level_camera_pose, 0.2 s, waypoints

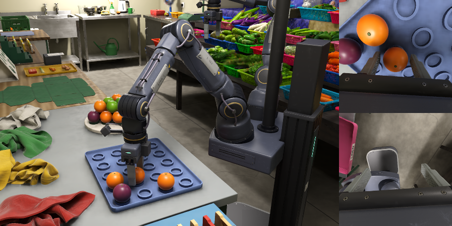R 220 256 1728, 0 100 0, 58 0 81, 110. L -100 553 877, 0 100 0, 23 0 97, 64. Base. Camera 586, 0 37 93, 100 0 0
R555564682500600500558500581110 L475638469500600500523500597064 B500500500

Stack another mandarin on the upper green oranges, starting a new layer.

L475639469500600500523500597059
